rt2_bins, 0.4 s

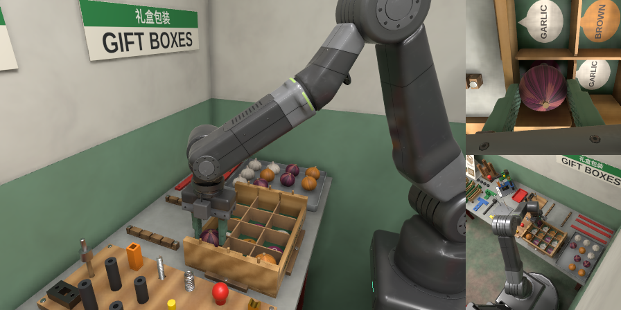R 542 172 64, 0 0 -100, -100 -4 0, 50. Base. Camera 291 637 499, 35 -85 -40, -92 -38 0

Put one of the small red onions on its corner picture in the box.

0 128 128 127 128 128 129 105 128 128 128
